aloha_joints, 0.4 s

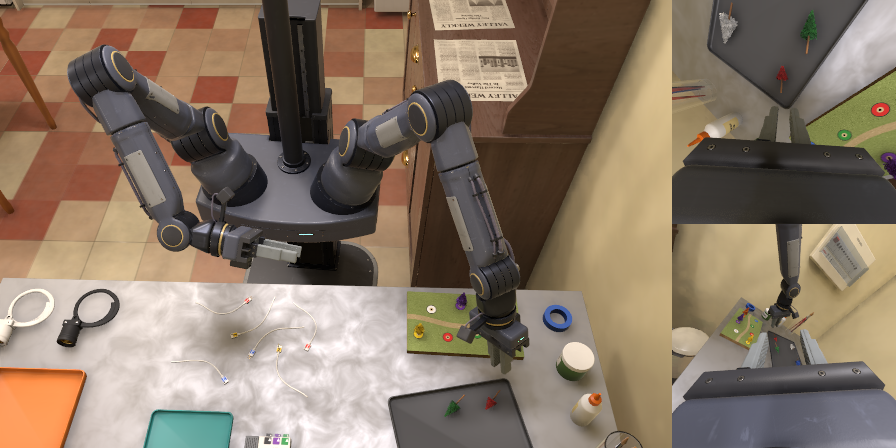R joints -10 29 5 116 88 56 -7, 410 87 1078, 7 99 -11, 72 2 70, 46. L joints 13 31 -27 92 -6 26 101, 500 508 880, 31 21 -93, -69 -62 -37, 16. Torso joints 487. Camera 1019 265 1962, -61 -9 -79, -12 99 -3
[0.219, 0.547, -0.465, 1.599, -0.108, 0.459, 1.771, 0.15, -0.182, 0.511, 0.081, 2.026, 1.538, 0.982, -0.119, 0.42, 0.487]

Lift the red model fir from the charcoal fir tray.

[0.265, 0.552, -0.414, 1.587, -0.066, 0.426, 1.737, 0.12, -0.196, 0.531, 0.088, 2.008, 1.534, 0.968, -0.161, 0.42, 0.487]
